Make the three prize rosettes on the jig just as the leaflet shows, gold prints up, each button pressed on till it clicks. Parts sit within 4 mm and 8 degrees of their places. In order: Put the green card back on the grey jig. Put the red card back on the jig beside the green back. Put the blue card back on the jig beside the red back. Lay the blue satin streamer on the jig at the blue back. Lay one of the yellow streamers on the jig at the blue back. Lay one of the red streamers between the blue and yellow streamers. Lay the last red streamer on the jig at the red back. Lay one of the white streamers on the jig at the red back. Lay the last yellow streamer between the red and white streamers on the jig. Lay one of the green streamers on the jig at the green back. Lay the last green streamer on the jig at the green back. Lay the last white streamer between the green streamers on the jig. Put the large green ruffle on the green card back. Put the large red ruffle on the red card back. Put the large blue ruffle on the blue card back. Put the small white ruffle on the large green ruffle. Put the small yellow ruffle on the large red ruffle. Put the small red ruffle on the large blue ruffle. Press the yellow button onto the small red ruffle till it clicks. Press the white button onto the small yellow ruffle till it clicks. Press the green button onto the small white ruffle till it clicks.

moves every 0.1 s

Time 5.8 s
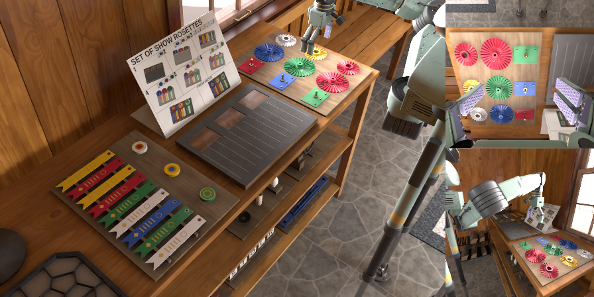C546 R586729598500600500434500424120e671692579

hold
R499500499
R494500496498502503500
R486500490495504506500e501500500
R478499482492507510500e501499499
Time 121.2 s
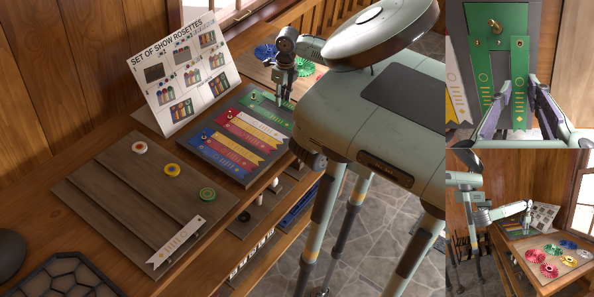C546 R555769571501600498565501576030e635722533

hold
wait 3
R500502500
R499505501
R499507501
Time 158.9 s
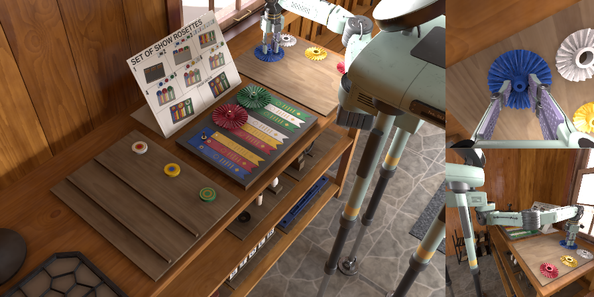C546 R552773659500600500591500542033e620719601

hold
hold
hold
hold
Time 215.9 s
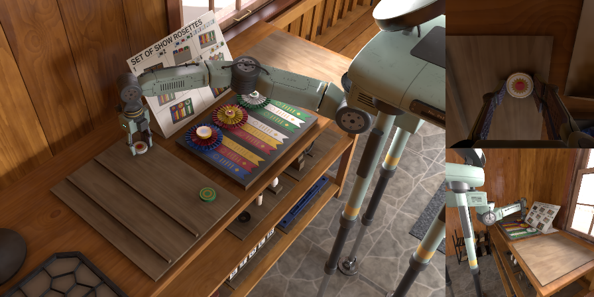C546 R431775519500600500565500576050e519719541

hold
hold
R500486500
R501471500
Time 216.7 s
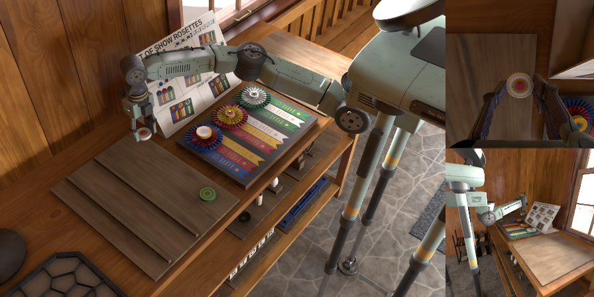C546 R439757519499600501565500576050e524709548

R555496503e532488552
R556499506e534490547
R556500511e536492544
R553500517e537494540
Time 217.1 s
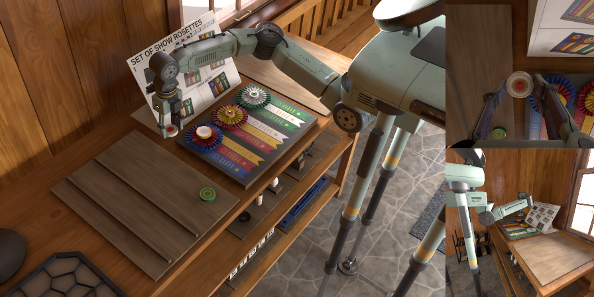C546 R461756521498600501565501576050e538704569

R551501524e540495538
R548501529e542497535
R546500534e544499533
R545500535e546501531
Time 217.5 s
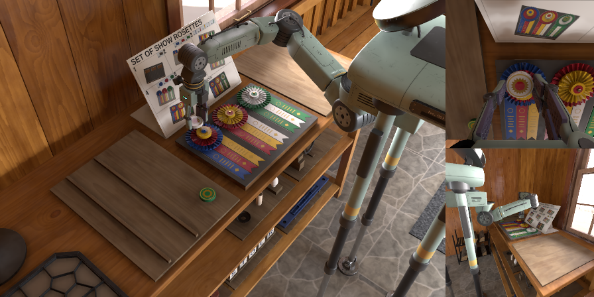C546 R481756532499600500565500576050e556702584

R544500535e548501528
R544501534e549501524
R544502535e550503521
R541504533e548506518
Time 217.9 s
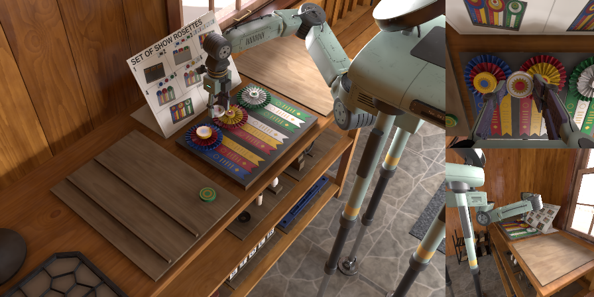C546 R499757546499600500565500576050e576703594

R531511525e537508513
R517517513
R507514505
hold
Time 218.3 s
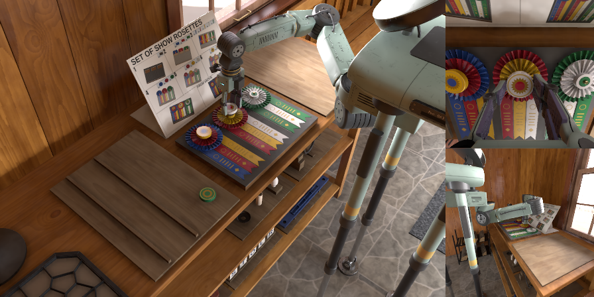C546 R508762553500600500565500576050e587706598

R500501500
hold
hold
hold
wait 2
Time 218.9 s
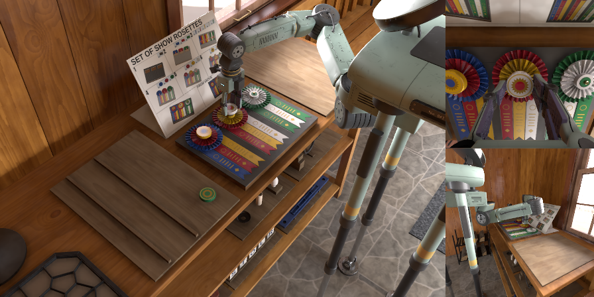C546 R508762553500600500565500576050e587706598

R500502500
R500504500
R500506500
R500506500
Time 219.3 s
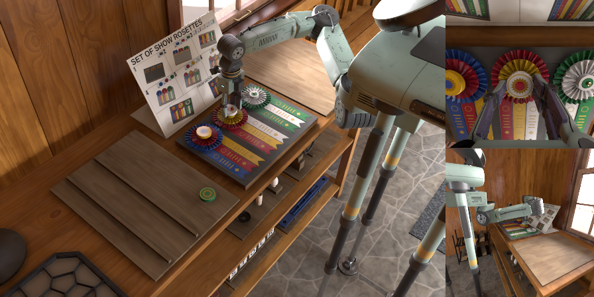C546 R508764553500600500565500576050e587707598

R500505500
R500505500
R500505500
R500506500
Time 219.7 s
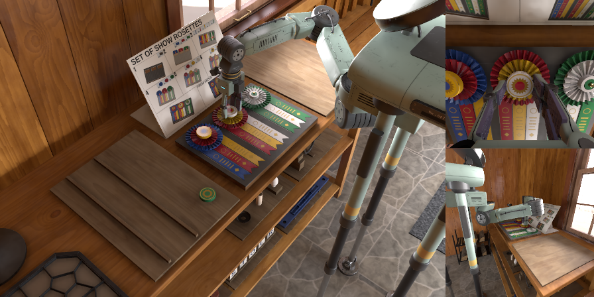C546 R508765553499600500565500576050e587708598

R500508500
R500510500
R500512500
R500513500
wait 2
R500515501
R500516501
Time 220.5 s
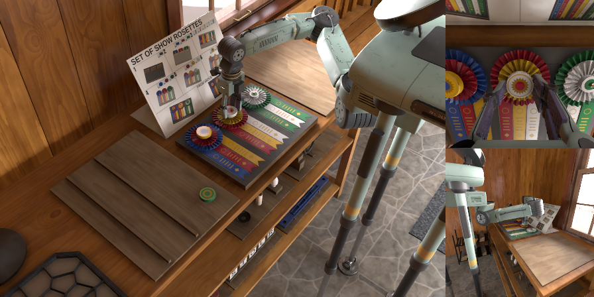C546 R508765553499600500565500576050e587709598

hold
hold
R500508501e501499500
R500502501499500499510
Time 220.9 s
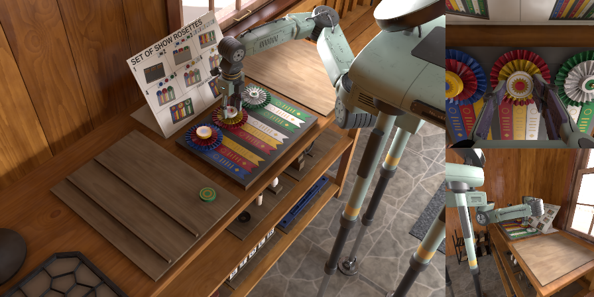C546 R508765553499600500565500576050e587709598

R500500501
hold
hold
hold
hold
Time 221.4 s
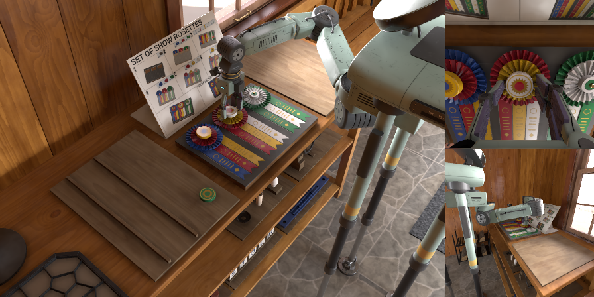C546 R508765553500600499565501576060e587708598

R499486494501500500504
R497474486
R493476469500500500500e479482489
R490488453e468484486
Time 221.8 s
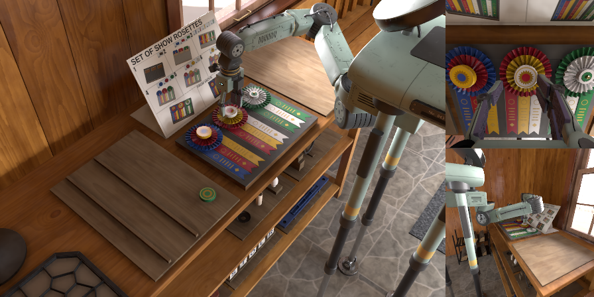C546 R507758548500600500565500576064e583704596

R488496443e459487482
R488499442e458490480
R489500442e454501479
R488500443e452509478
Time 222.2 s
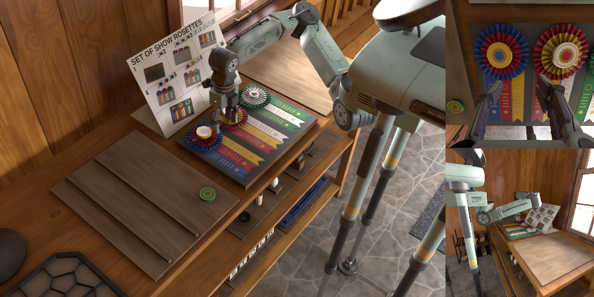C546 R502756524500600500565500576064e565700588

R488500443
R488500441
R488500441e459494463
R487501442e461493459
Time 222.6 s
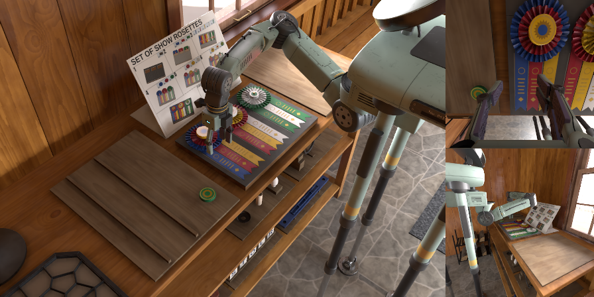C546 R497756500500600500565500576064e547701575

R487500442500500500500e464494458
R488502442e466497456
R489510445e469503458
R490520452e474508463
